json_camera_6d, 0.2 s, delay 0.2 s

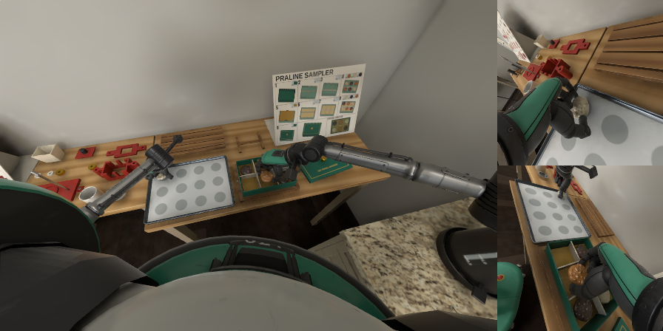R 67 38 615, -9 64 76, -83 -48 30, 28, tips 15 17 124, 15 76 125, 6 43 71, -10 41 63, -21 39 57. L -358 40 693, 0 56 83, 92 32 -22, 25, tips 16 -19 106, 16 -75 108, 6 -44 67, -10 -41 60, -21 -40 54. Base. Head 8 56. Camera 610, 0 -56 -83
{"right": {"position": [0.067, 0.038, 0.615], "rotation": [-0.555, 0.602, -0.574, -0.826, -0.476, 0.300], "gripper": 0.028, "thumb": [0.015, 0.017, 0.124], "index": [0.015, 0.076, 0.125], "middle": [0.006, 0.043, 0.071], "ring": [-0.010, 0.041, 0.063], "little": [-0.021, 0.039, 0.057]}, "left": {"position": [-0.358, 0.040, 0.693], "rotation": [0.383, -0.763, 0.521, 0.924, 0.316, -0.216], "gripper": 0.025, "thumb": [0.016, -0.019, 0.106], "index": [0.016, -0.075, 0.108], "middle": [0.006, -0.044, 0.067], "ring": [-0.010, -0.041, 0.060], "little": [-0.021, -0.040, 0.054]}, "base": [0.000, 0.000, 0.000], "head": [0.139, 0.971]}

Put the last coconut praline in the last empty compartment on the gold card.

{"right": {"position": [0.069, 0.041, 0.614], "rotation": [-0.554, 0.600, -0.577, -0.827, -0.473, 0.302], "gripper": 0.024, "thumb": [0.015, 0.019, 0.124], "index": [0.015, 0.073, 0.125], "middle": [0.006, 0.043, 0.070], "ring": [-0.010, 0.041, 0.063], "little": [-0.021, 0.039, 0.056]}, "left": {"position": [-0.359, 0.030, 0.678], "rotation": [0.382, -0.763, 0.522, 0.924, 0.315, -0.216], "gripper": 0.022, "thumb": [0.016, -0.021, 0.106], "index": [0.017, -0.072, 0.107], "middle": [0.006, -0.045, 0.067], "ring": [-0.010, -0.041, 0.059], "little": [-0.021, -0.040, 0.054]}, "base": [0.000, 0.000, 0.000], "head": [0.138, 0.971]}
